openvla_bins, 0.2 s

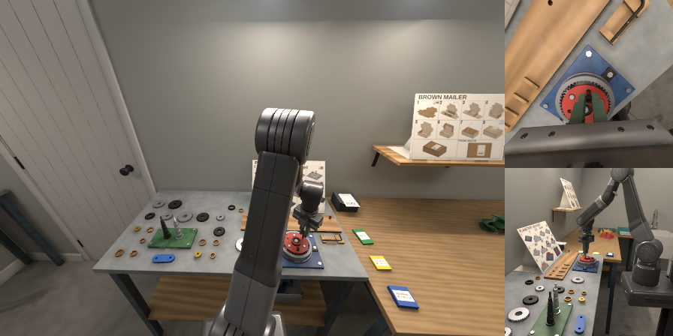R 226 284 737, 0 87 49, 70 35 -63, 11. Base. Camera 1552, 0 -87 -48

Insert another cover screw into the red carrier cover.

128 129 128 128 128 128 15 128 128 128
